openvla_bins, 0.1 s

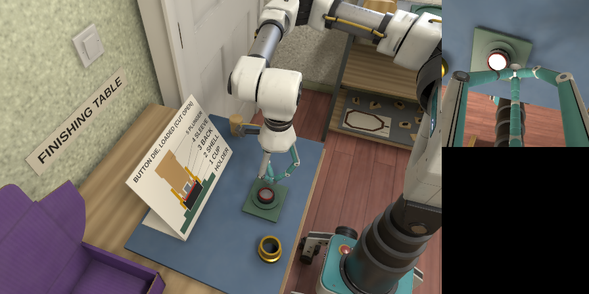R 136 79 839, 7 65 76, 62 -62 47, 4, tips 0 -10 198, 7 4 199, -7 4 199. Camera 772, -6 -65 -76

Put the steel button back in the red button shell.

126 133 128 128 128 128 0 128 128 128 128 128 128 128 127 127
